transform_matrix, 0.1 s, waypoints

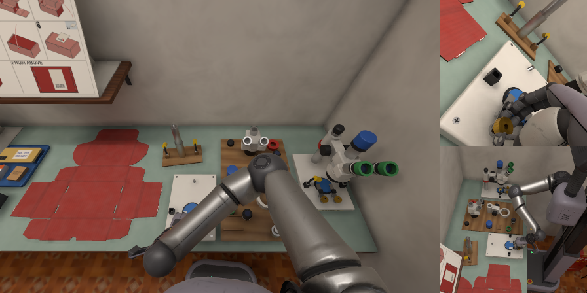R 249 141 48, -1 0 -100, 100 -8 -1, 15, tips 12 24 104, 20 52 106, 5 52 105, -9 34 50. Base. Camera 123 6 683, 59 5 -81, 8 -100 0
matrix: 0.081 0.997 -0.007 0.249 0.997 -0.081 0.002 0.141 0.001 -0.008 -1.000 0.048; gripper: 0.015; thumb: 0.012 0.024 0.104; index: 0.020 0.052 0.106; middle: 0.005 0.052 0.105; ring: -0.009 0.034 0.050
base: 0.000 0.000 0.000

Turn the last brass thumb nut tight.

matrix: 0.576 0.818 0.002 0.248 0.818 -0.576 0.000 0.141 0.002 0.002 -1.000 0.048; gripper: 0.001; thumb: 0.014 0.037 0.101; index: 0.019 0.046 0.104; middle: 0.005 0.045 0.103; ring: -0.009 0.034 0.049
